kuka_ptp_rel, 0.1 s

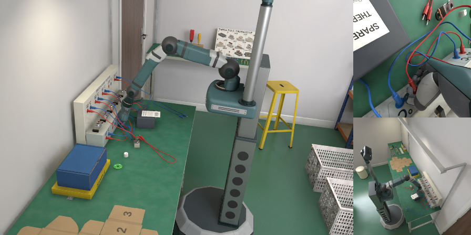R joints -6 68 84 7 -107, 671 25 830, 51 -53 -68, -8 76 -64, 8, tips 18 31 108, 18 63 108, 7 43 73. Torso joints 769. Base. Camera 31 1718 1824, 15 -87 -47, -97 -21 8

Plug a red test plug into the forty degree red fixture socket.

PTP_REL {A1 0.00, A2 0.03, A3 -0.05, A4 0.03, A5 0.00}
GRIP(9.5)
SET_index({index_x 0.4, index_y -2.0, index_z 0.4})
